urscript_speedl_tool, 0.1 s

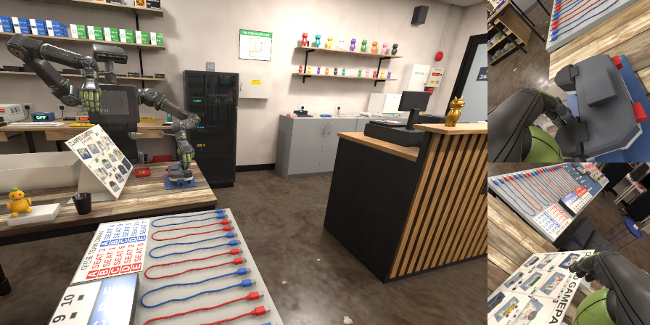R -707 137 1134, 0 100 0, 42 0 -91, 96, tips 15 -12 123, 21 106 124, 4 106 125, -13 107 122, -28 104 102. L -315 439 1200, 0 100 -1, -61 1 79, 38, tips 15 -20 124, 23 -73 125, 6 -73 125, -10 -42 56, -22 -41 51. Base. Camera 1244, 1 32 95, 100 -4 0

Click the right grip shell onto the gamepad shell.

speedl(in_tool([0.000, 0.000, 0.000, 0.00, 0.00, 0.00]), a=5) # right
rq_move(0) # right
set_thumb([0.000, 0.000, 0.000]) # right
set_index([0.000, 0.000, 0.000]) # right
set_middle([0.000, 0.000, 0.000]) # right
set_ring([0.000, 0.000, 0.000]) # right
set_little([0.000, 0.000, 0.000]) # right
speedl(in_tool([0.000, 0.001, 0.019, 0.00, 0.00, 0.00]), a=5) # left
rq_move(195) # left
set_thumb([0.020, -0.060, -0.040]) # left
set_index([-0.010, 0.030, -0.010]) # left
set_middle([0.000, 0.040, -0.010]) # left
set_ring([0.000, 0.000, 0.000]) # left
set_little([0.000, 0.000, 0.000]) # left
set_base([0.000, 0.000, 0.00])
